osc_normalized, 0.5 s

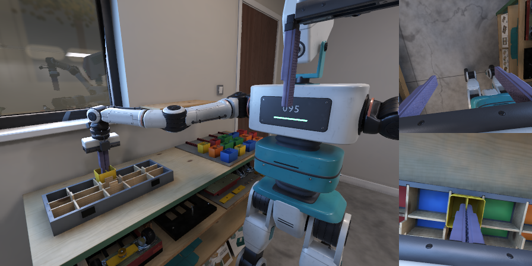R 524 -606 79, 0 -14 -99, -100 1 0, 2. L 414 150 413, 0 0 -100, 0 -100 0, 128. Base. Camera 753 197 443, -69 -68 -26, -70 72 -2

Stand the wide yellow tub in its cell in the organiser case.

[-0.001, -0.001, -0.166, 0.000, 0.000, 0.000, 1.00, 0.000, 0.000, 0.000, 0.000, 0.000, 0.000, -1.00, 0.000, 0.000, 0.000]
